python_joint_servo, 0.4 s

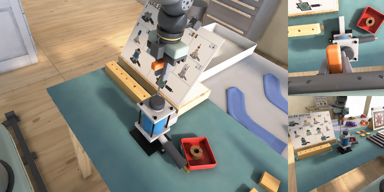R joints -2 25 -6 94 3 61 -4, 567 -22 1089, 0 0 -100, -1 -100 0, 19. Torso joints 573. Camera 200 -342 1474, 49 51 -71, 78 -62 9
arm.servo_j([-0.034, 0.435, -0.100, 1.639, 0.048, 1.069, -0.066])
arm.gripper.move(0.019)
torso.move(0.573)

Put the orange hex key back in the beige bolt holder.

arm.servo_j([-0.024, 0.427, -0.085, 1.631, 0.040, 1.085, -0.134])
arm.gripper.move(0.000)
